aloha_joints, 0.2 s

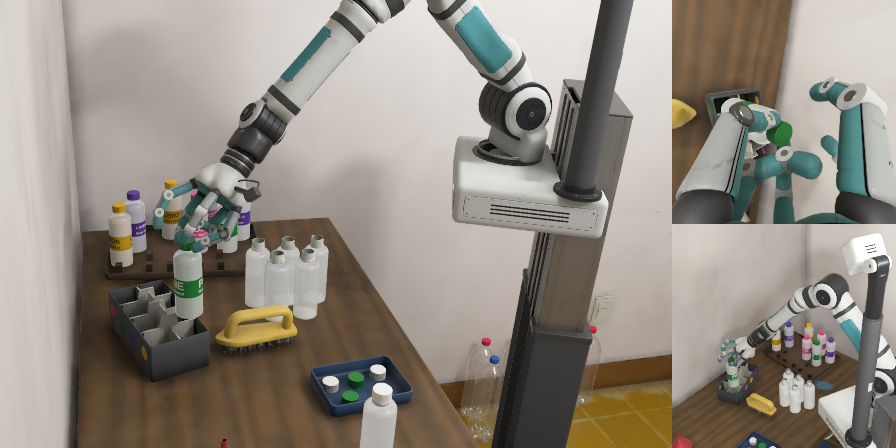R joints -28 36 103 90 19 -43, 627 403 260, 38 58 -71, 92 -28 27, 50, tips 0 -20 145, 55 -17 147, 34 46 146, -13 17 148, 20 7 93. Torso joints 889. Base. Camera 226 1565 854, 11 -90 -41, -99 -15 6
[-0.496, 0.623, 1.802, 1.566, 0.338, -0.753, 0.31, 0.000, -0.020, 0.145, 0.055, -0.017, 0.147, 0.034, 0.046, 0.146, -0.013, 0.017, 0.148, 0.020, 0.007, 0.093, 0.889, 0.000, 0.000, 0.000]

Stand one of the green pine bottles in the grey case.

[-0.496, 0.621, 1.803, 1.566, 0.339, -0.752, 0.22, 0.000, -0.011, 0.141, 0.055, -0.018, 0.147, 0.033, 0.046, 0.146, -0.006, 0.005, 0.141, 0.020, 0.007, 0.093, 0.889, 0.000, 0.000, 0.000]
